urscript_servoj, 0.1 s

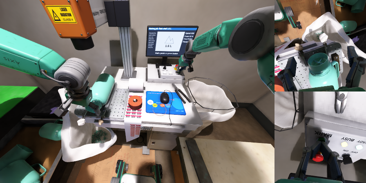R joints 111 -5 -6 50 9 -39 -2, 766 -272 251, 38 0 -92, 0 100 0, 0. L joints 127 40 48 136 98 76 -96, 339 269 278, 0 29 -96, 0 96 29, 116. Torso joints 233. Base. Head 5 45. Camera 124 -5 641, 70 7 -71, 9 -100 -1
servoj([1.9435, -0.0954, -0.1128, 0.8770, 0.1623, -0.6788, -0.0338]) # right
rq_move(255) # right
servoj([2.2242, 0.6915, 0.8378, 2.3688, 1.7067, 1.3273, -1.6781]) # left
rq_move(1) # left
set_torso([0.233])
set_base([0.000, 0.000, 0.0000])
set_head([0.0889, 0.7845])

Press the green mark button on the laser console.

servoj([1.9878, -0.0950, -0.1058, 0.9088, 0.1599, -0.6990, -0.0439]) # right
servoj([2.2253, 0.6921, 0.8380, 2.3703, 1.7071, 1.3277, -1.6774]) # left
rq_move(0) # left
set_base([0.000, 0.000, -0.0001])
